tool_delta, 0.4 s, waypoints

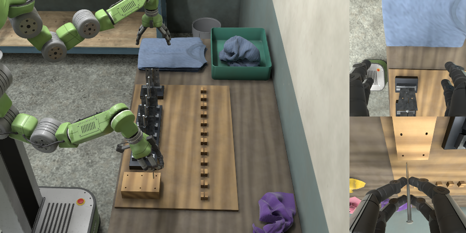R -84 1195 1045, 43 90 -2, 4 0 100, 1, tips 18 -8 147, 18 9 148, -18 5 146, -18 -7 146. L -119 1152 1785, 0 100 7, 100 0 -4, 126, tips 19 74 146, 18 -74 147, -18 -74 146, -18 74 147. Base. Camera 1369, -1 68 74, 100 2 0

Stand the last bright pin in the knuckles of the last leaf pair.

R504627409500501500499t500505498i500491497m500497499r500504498 L500500500500500500500t500500500i500501500m500500500r500500500 B500500500
